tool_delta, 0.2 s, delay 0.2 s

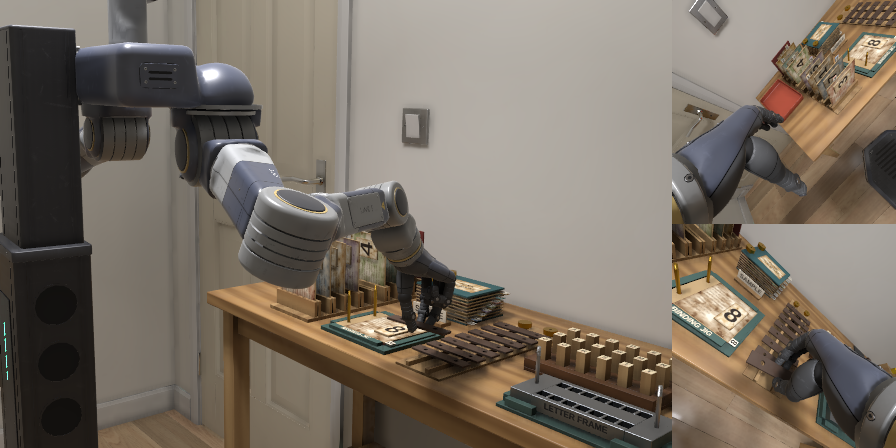R 144 367 1162, 2 100 2, 72 -3 69, 17, tips 15 29 124, 24 61 126, 7 62 126, -10 40 60, -21 39 54. L -266 184 1585, -10 99 -7, -92 -12 -37, 96, tips 15 12 123, 21 -106 124, 4 -106 125, -13 -107 122, -28 -104 102. Base. Camera 443, 0 18 98, 100 -2 0

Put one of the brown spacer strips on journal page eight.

R562526469500501452485t502514496i499492498m499493497r500501498l500501498 L500500500 B500500500
